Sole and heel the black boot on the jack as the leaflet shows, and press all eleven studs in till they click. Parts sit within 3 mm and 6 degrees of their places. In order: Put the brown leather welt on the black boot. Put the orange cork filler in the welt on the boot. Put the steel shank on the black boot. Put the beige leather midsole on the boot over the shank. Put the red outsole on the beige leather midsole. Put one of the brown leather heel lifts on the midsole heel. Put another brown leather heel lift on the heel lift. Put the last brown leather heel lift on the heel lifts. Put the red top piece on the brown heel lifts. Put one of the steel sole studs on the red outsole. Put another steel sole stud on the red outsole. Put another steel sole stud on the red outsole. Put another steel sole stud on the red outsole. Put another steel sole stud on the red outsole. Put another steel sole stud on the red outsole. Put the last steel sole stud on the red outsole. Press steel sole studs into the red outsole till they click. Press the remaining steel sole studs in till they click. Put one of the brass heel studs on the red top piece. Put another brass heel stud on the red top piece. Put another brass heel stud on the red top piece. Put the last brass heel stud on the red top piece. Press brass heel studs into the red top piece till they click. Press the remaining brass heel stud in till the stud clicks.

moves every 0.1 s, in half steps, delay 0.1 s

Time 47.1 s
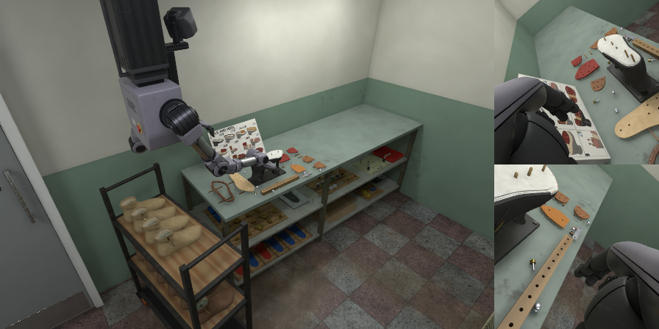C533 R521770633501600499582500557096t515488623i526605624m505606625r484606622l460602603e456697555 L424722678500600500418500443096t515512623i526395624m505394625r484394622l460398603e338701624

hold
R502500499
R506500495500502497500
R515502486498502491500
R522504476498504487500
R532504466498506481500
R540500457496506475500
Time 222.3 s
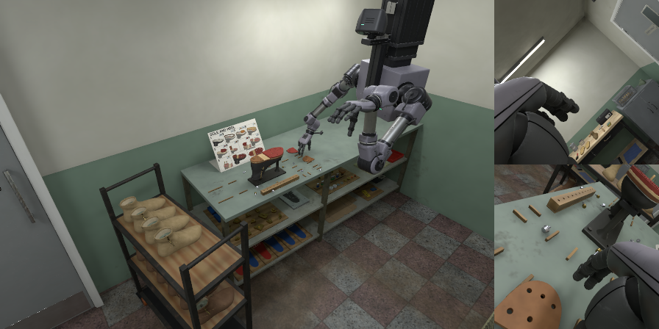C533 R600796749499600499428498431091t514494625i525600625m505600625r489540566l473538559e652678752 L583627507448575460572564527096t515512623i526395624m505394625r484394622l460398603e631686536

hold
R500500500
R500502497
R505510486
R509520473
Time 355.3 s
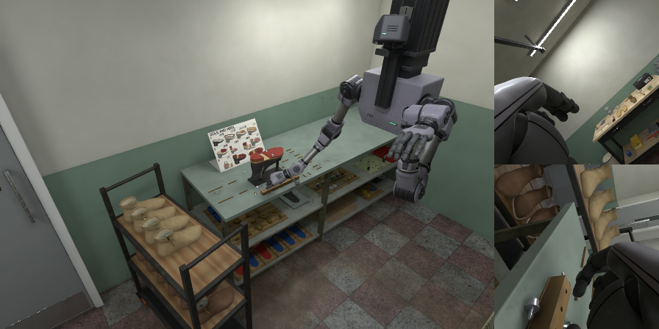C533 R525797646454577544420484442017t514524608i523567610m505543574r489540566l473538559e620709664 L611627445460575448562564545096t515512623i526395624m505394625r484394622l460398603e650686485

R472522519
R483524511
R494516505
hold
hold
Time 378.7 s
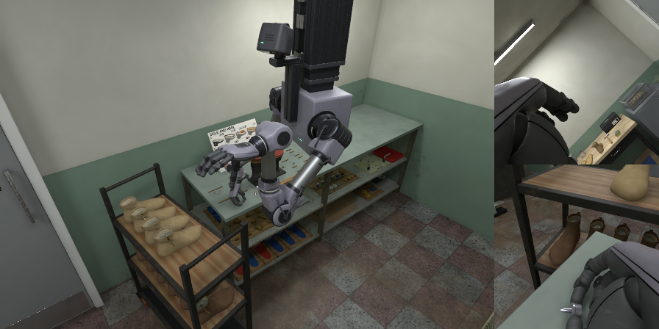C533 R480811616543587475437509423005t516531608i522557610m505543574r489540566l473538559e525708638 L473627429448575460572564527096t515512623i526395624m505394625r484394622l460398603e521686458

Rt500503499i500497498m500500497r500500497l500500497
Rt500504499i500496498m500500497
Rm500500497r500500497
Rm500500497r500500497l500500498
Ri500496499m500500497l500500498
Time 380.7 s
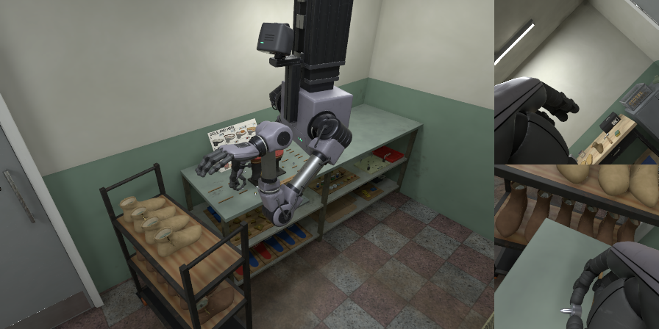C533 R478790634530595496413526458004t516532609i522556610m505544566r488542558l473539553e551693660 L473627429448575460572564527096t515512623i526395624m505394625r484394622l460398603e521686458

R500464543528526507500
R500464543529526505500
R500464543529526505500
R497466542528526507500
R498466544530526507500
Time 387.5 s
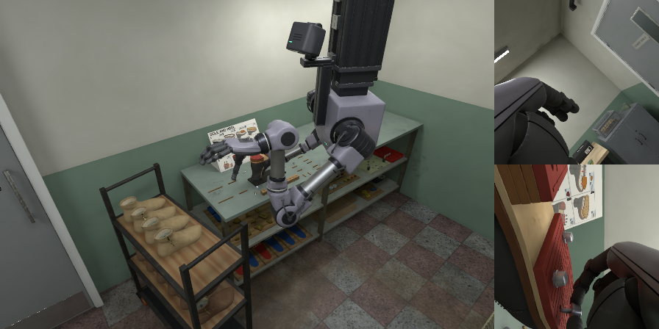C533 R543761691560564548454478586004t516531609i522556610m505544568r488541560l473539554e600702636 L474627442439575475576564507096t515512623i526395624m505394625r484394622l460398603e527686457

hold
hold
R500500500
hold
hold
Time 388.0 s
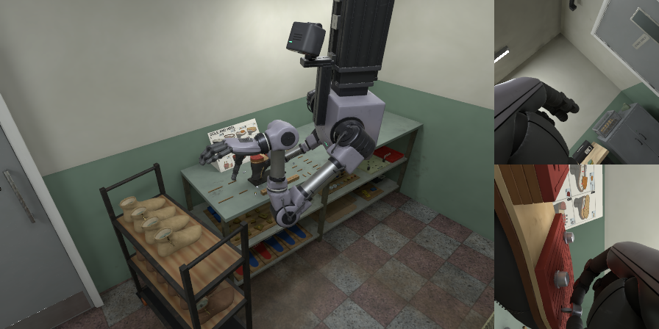C533 R543761691559564548454478586004t516532609i522556610m505544568r488541560l473539554e600702636 L474627442439575475576564507096t515512623i526395624m505394625r484394622l460398603e527686457

hold
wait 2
R500498500
R500494500
R500492500
R500492500
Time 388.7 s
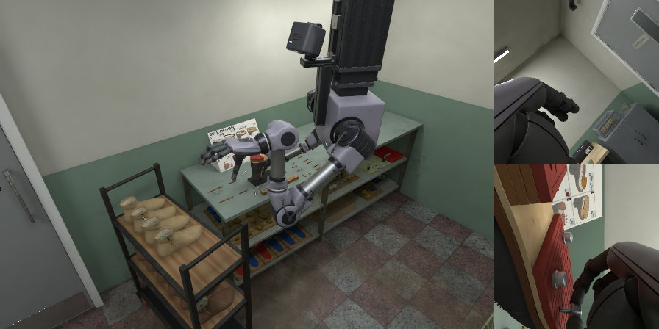C533 R543760691559564548454478586004t516532609i522556610m505544568r488541560l473539554e600702637 L474627442439575475576564507096t515512623i526395624m505394625r484394622l460398603e527686457

hold
hold
R500500500
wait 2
R499500498
R498502497
R499504498
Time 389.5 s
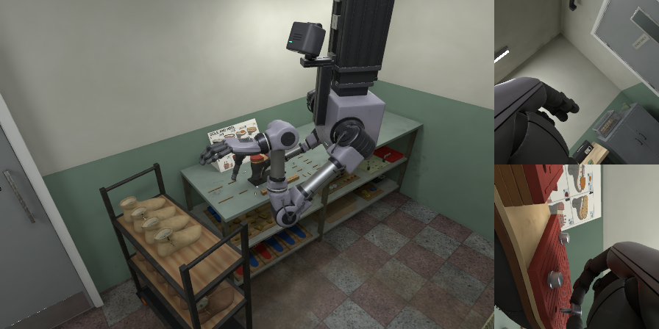C533 R543760691560564548454478586004t516532609i522556610m505544568r488541560l473539554e600701637 L474627442439575474576564507096t515512623i526395624m505394625r484394622l460398603e527686457

R499504498
R500502500
R500502500
R500502500
R500502500
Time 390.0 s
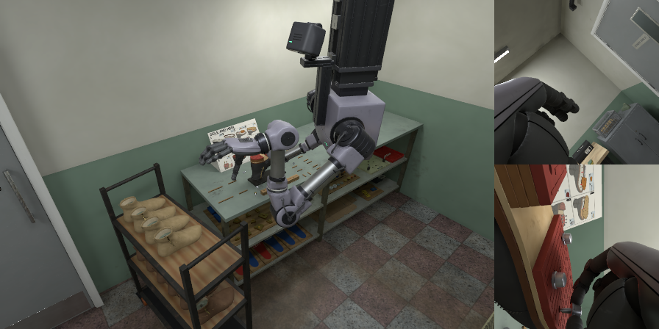C533 R543760691560564548454478586004t516532609i522556610m505544568r488541560l473539554e600702636 L474627442439575475576564507096t515512623i526395624m505394625r484394622l460398603e527686457

R500502500
R500502500
R500502500
R500504500
R500500500
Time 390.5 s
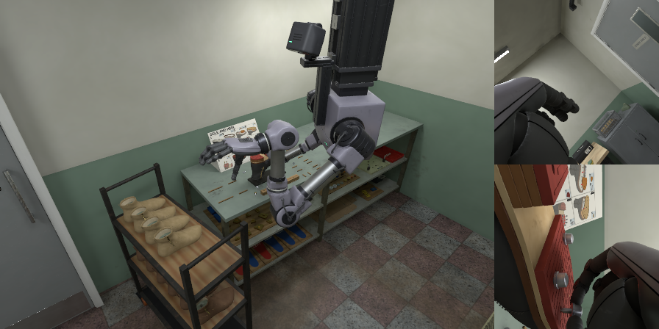C533 R543761691560564548454478586004t516532609i522556610m505544568r488541560l473539554e600702636 L474627442439575475576564507096t515512623i526395624m505394625r484394622l460398603e527686457

hold
hold
hold
hold
hold
R500494500
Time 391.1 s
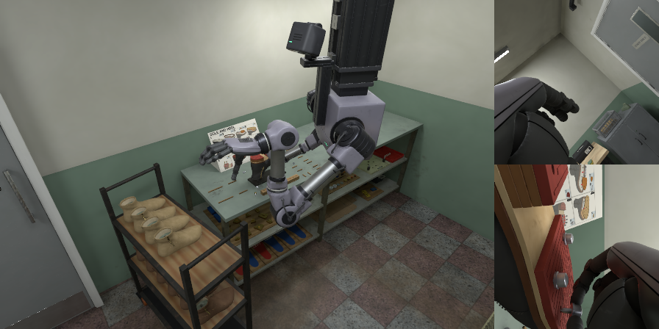C533 R543761691560564548454478586004t516532609i522556610m505544568r488541560l473539554e600702636 L474627442439575475576564507096t515512623i526395624m505394625r484394622l460398603e527686457

R500490500
hold
hold
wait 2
R502500503
R502502503
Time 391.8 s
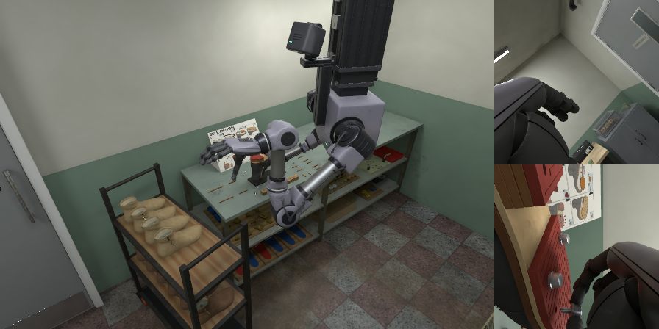C533 R543760691560564548454478586004t516532609i522556610m505544568r488541560l473539554e600701637 L474627442439575474576564507096t515512623i526395624m505394625r484394622l460398603e527686457

R502504503
R501504502
hold
R500502500
R500502500
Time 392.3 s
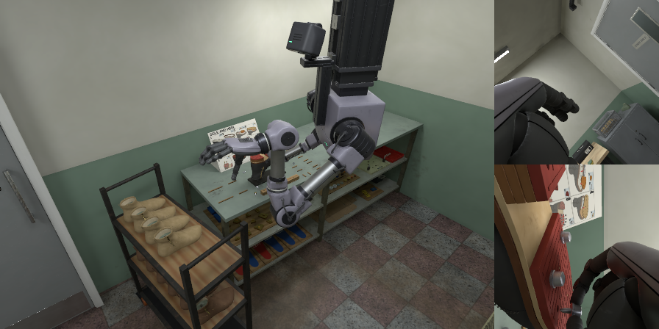C533 R543760691560564548454478586004t516532609i522556610m505544568r488541560l473539554e600701637 L474627442439575474576564507096t515512623i526395624m505394625r484394622l460398603e527686457

R500504500
hold
R500502500
R500502500
hold
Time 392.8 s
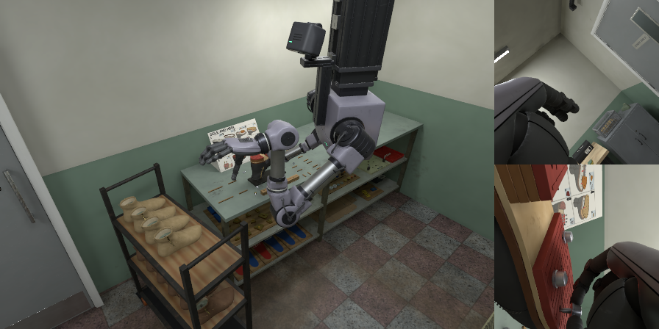C533 R543761691560564548454478586004t516532609i522556610m505544568r488541560l473539554e600702637 L474627442439575475576564507096t515512623i526395624m505394625r484394622l460398603e527686457

R500502500
R498504501
R497504500
R497504500
R499504498
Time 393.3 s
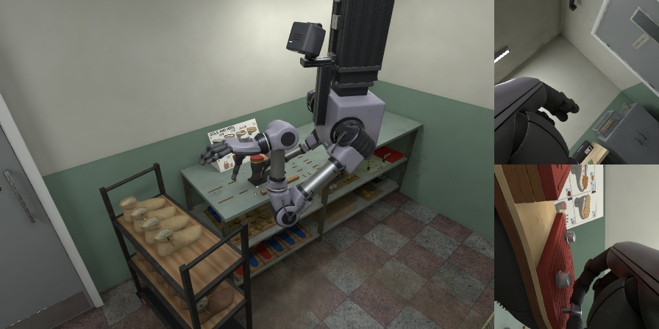C533 R543762691560564548454478586004t516532609i522556610m505544568r488541560l473539554e599702636 L474627442439575474576564507096t515512623i526395624m505394625r484394622l460398603e527686457

R499502498
hold
hold
hold
Rt500502499i500499500
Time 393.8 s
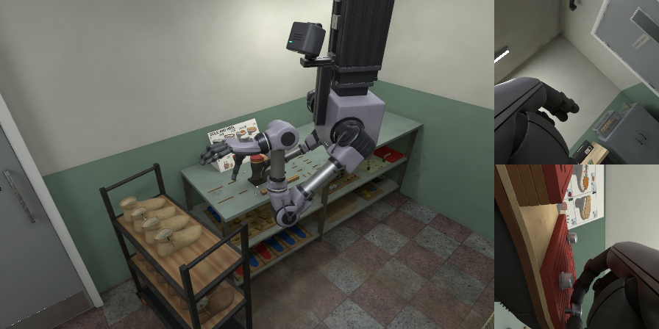C533 R543762691560564548454478586004t516532609i522556610m505544568r488541560l473539554e599702636 L474627442439575475576564507096t515512623i526395624m505394625r484394622l460398603e527686457

Rt499500500i500499500
Rt500499500i500501500
hold
Rt501499500i500501500
Rt500498500i500501500
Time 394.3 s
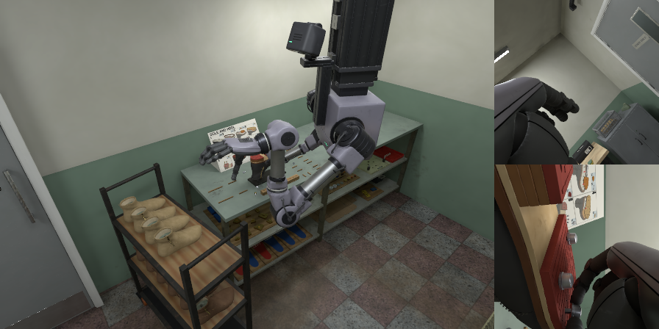C533 R543762691560564548454478586006t516530609i522558610m505544568r488541560l473539554e599702636 L474627442439575475576564507096t515512623i526395624m505394625r484394622l460398603e527686457

Rt500495500i500505500
Rt500492501i501510499m500499503r500499503l500499502
Rt500495500m500499505r500499505l500499504
Rt500499499m500500505r500499505
Rl500500503
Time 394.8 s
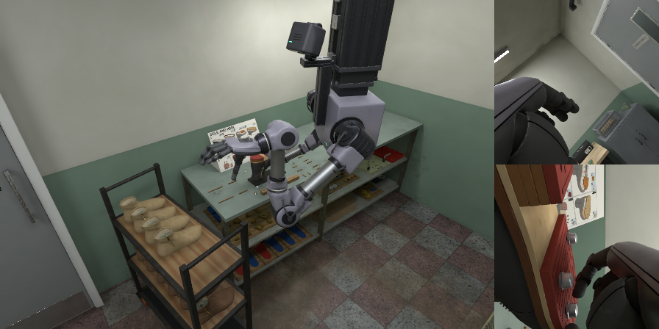C533 R543762691560564548454478586017t516523609i523567609m505543571r489540563l473538557e599702636 L474627442439575474576564507096t515512623i526395624m505394625r484394622l460398603e527686457

Rm500500502r500500502
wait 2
R500496500
R499490498
R499478498
R503464498
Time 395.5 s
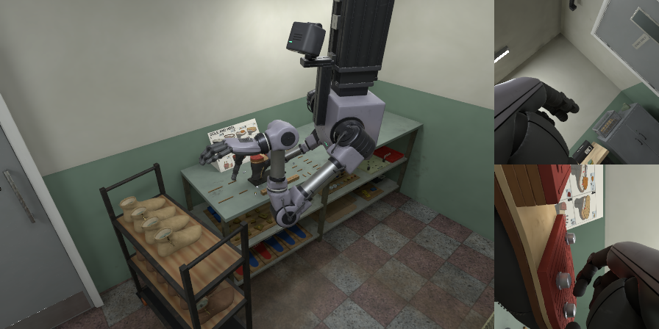C533 R543761691560564548454478586016t516525608i523568609m505543574r489540566l473538559e600702636 L474627442439575475576564507096t515512623i526395624m505394625r484394622l460398603e527686457

R509458498
R516460501
R516472501
hold
R502498499
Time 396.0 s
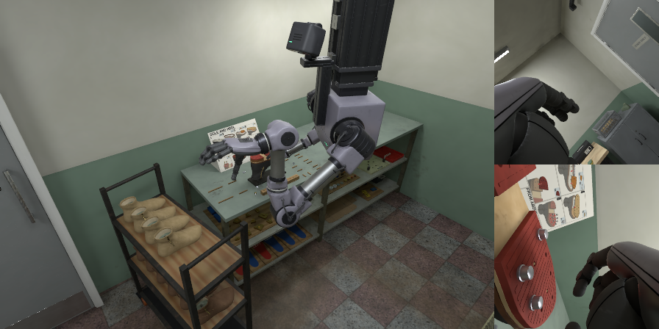C533 R545752691559564548454478586016t516525608i523568609m505543574r489540566l473538559e604696643 L474628442439575475576564507096t515512623i526395624m505394625r484394622l460398603e527686457

hold
hold
R494504479499494498500
R489510456498486497500
R481520429496476498500
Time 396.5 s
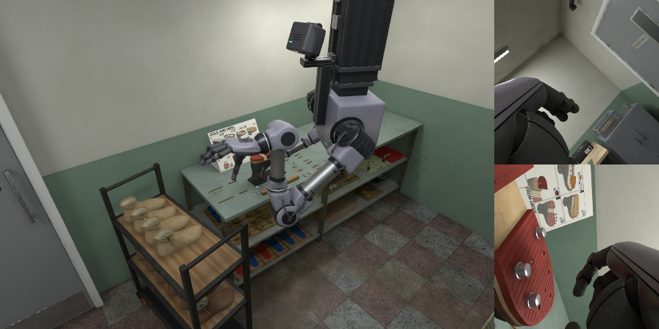C533 R545752690559564549453478585016t516525608i523568609m505543574r489540566l473538559e605697642 L474628442439575475576564507096t515512623i526395624m505394625r484394622l460398603e527686457

R476526415493468498500
R465536401492460496500
R455544398492454496500
R440558408492450496500
R430570430490450497500
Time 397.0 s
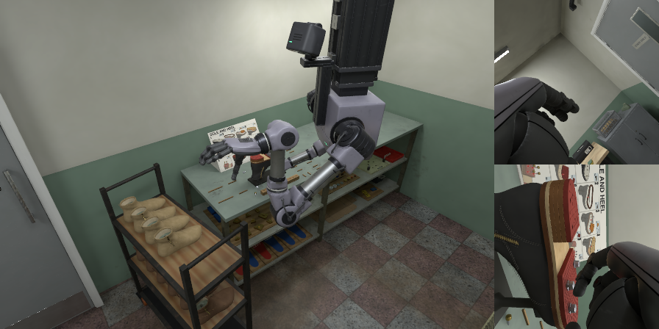C533 R536759668545565561429484569016t516525608i523568609m505543574r489540566l473538559e610706622 L474627442439575474576564507096t515512623i526395624m505394625r484394622l460398603e527686457

R419580459490450497500
R415584484490454497500
R414582503490458497500
R416580511492462499500
R431566515492470499500
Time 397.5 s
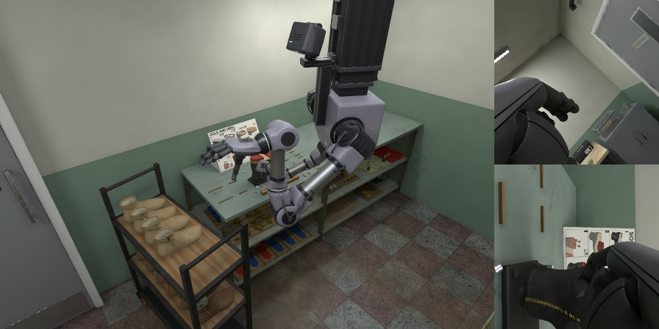C533 R515779658520568570407491535016t516525608i523568609m505543574r489540566l473538559e601712613 L474627442439575474576564507096t515512623i526395624m505394625r484394622l460398603e527686457

R445556517493474498500
R461538515494482499500
R476526511496488501500
R488512504
hold
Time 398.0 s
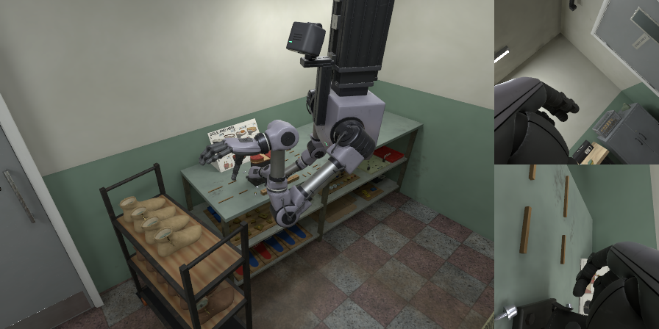C533 R501792662507571570402494517016t516525608i523568609m505543574r489540566l473538559e588713616 L474627442439575474576564507096t515512623i526395624m505394625r484394622l460398603e527686457

hold
hold
R506518498501496504500
R511538494500490510500
R517554492500488513500
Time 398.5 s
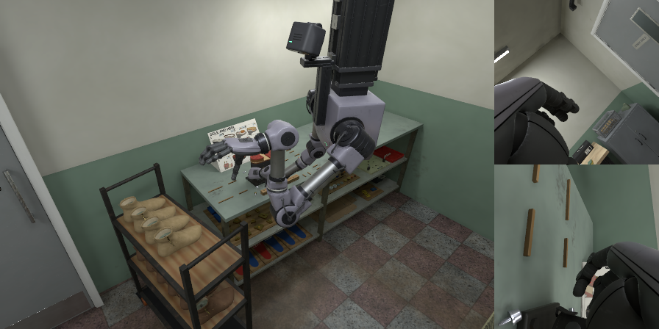C533 R502796661502571570401490513016t516525608i523568609m505543574r489540566l473538559e587713617 L474627442439575474576564507096t515512623i526395624m505394625r484394622l460398603e527686457

R516556495498488511500
R512552496497490510500
R508542501
R503528500
R501518502498498501500
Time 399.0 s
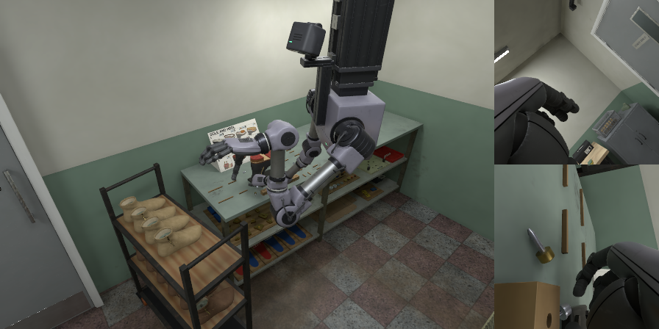C533 R504807660493572569402484507016t516525608i523568609m505543574r489540566l473538559e582713618 L474627442439575474576564507096t515512623i526395624m505394625r484394622l460398603e527686457

R500508500
hold
hold
R498500501
R500504503
R498506501
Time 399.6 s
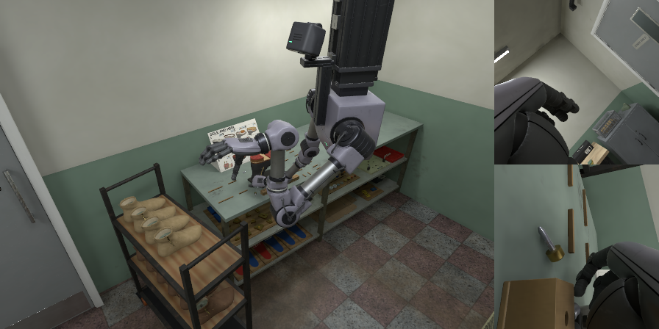C533 R504809660492572569402483506016t516525608i523568609m505543574r489540566l473538559e579713619 L474627442439575475576564507096t515512623i526395624m505394625r484394622l460398603e527686457

hold
hold
hold
Rt500501500i500499500
Rt500505500i500495500
hold
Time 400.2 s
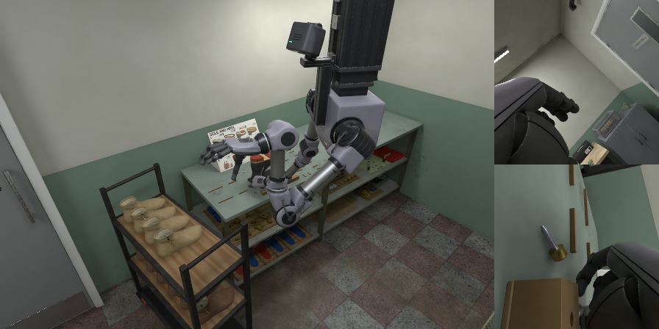C533 R504809660492572569402483506015t516525608i523567609m505543574r489540566l473538559e578713618 L474627442439575475576564507096t515512623i526395624m505394625r484394622l460398603e527686457

Ri500495500
Ri500495500
Rt500501500i500495500
Rt500502500i500495500
Rt500503500i500495500
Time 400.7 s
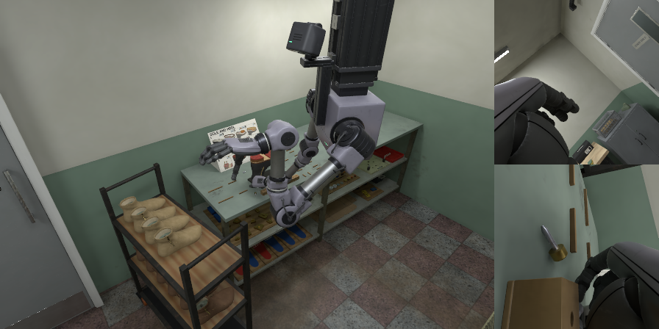C533 R504809660492572569402483506006t516530608i522559609m505543574r489540566l473538559e578713618 L474627442439575474576564507096t515512623i526395624m505394625r484394622l460398603e527686457

Rt500504500i500501500
Rt500501499i500498499
Rt501503498i500496497m500500497r500500497l500500498
hold
Rt501504499i500495498m500500497r500500497l500500497
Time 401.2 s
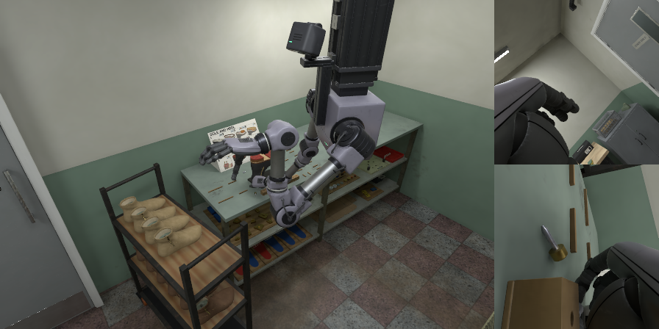C533 R504809660492572569402483506004t516531608i522557609m505543573r489540565l473538558e578713618 L474627442439575475576564507096t515512623i526395624m505394625r484394622l460398603e527686457

Rm500500497r500500497
Rm500500497l500500498
Rm500500497r500500497l500500498
hold
Rm500500497r500501497l500501498
R498500497
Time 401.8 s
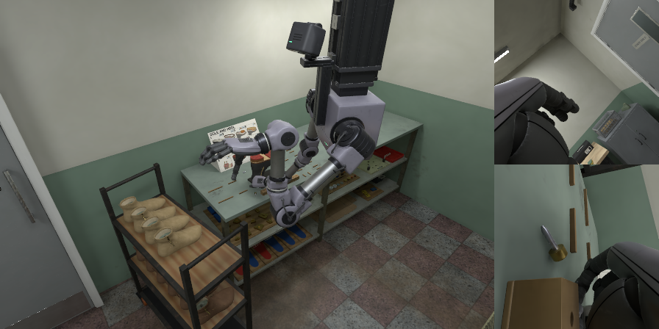C533 R504809660492572569402483506004t516531608i522557609m505543568r489540560l473538555e578713618 L474627442439575475576564507096t515512623i526395624m505394625r484394622l460398603e527686457

R493500490
R486500485m500501498r500501499l500501498
R484500482
R483500481
R484500482
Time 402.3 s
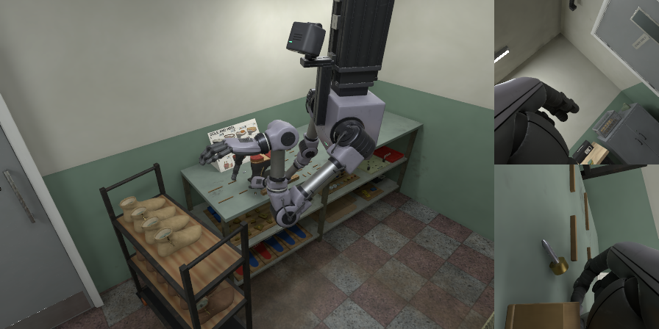C533 R502809658492572569402483506005t516531608i522557609m505544564r488542557l472540552e577713617 L474627442439575474576564507096t515512623i526395624m505394625r484394622l460398603e527686457

R486498485
R492498489500502500500
R495500494
hold
R500500500
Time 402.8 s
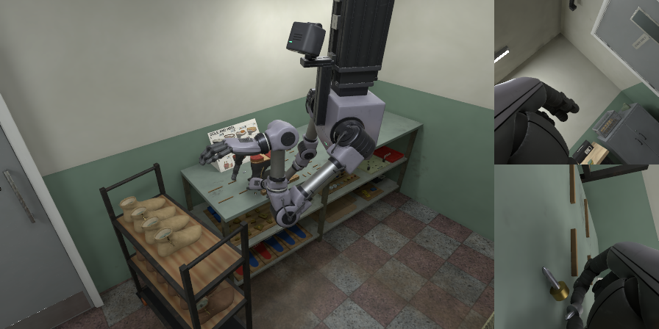C533 R499809654493572569402483507005t516531608i522557609m505544564r488542557l472540552e575714614 L474627442439575474576564507096t515512623i526395624m505394625r484394622l460398603e527686457

hold
Ri500497499
Rt500501500i500499500
Rt500499500i500501500
hold
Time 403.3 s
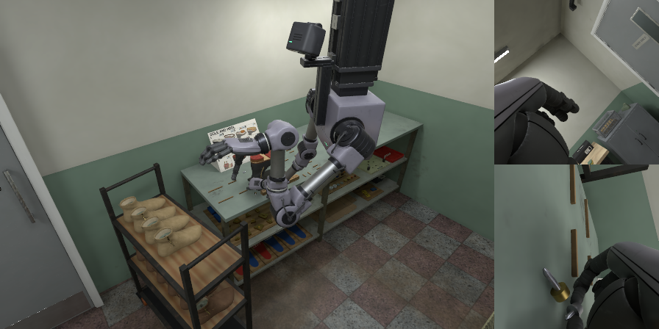C533 R499809654493572569402483507005t515531609i522557610m505544564r488542557l472540552e575714614 L474627442439575475576564507096t515512623i526395624m505394625r484394622l460398603e527686457

Rt500499500
Rt500499500i500501500
Rt500496500i500503500
Rt501492500i501509500m500499503r500499503l500499502
Rt501491500m500500506r500499505l500499504
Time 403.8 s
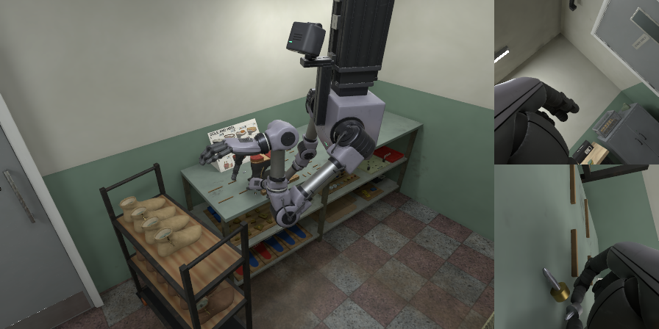C533 R499809654493572569402483507009t515528608i522560610m505544564r488542557l472540552e575714614 L474627442439575474576564507096t515512623i526395624m505394625r484394622l460398603e527686457

Rm500499507r500499505l500499505
Rm500500506r500499505l500499505
Rt500499500m500500504r500499504l500499504
Rm500500503
R500494497t500501500
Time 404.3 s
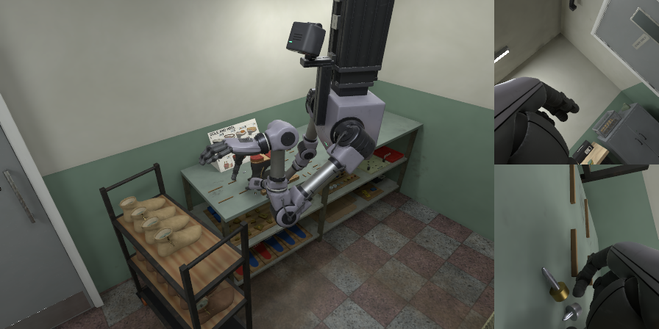C533 R499809655493572569402484507020t515520608i523567610m505544573r489540565l473538559e575714615 L474627442439575475576564507096t515512623i526395624m505394625r484394622l460398603e527686457

R502484496500498500500
R502466496499496498500t500502500
R500446497498492497500t500503500
R500422500494482495500t500504500
R502406499491472492500t500503500
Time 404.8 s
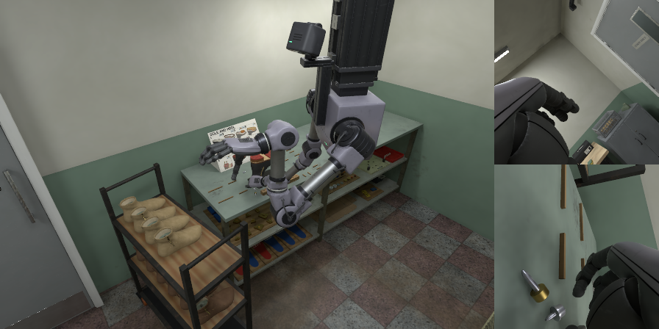C533 R499801654491573567401485503017t515523609i523567610m505543574r489540566l473538559e588713618 L474627442439575475576564507096t515512623i526395624m505394625r484394622l460398603e527686457

R501410502490468490500
R500424500490468490500
R498432501490468490500
R501454502489466488500
R500484500489466488500
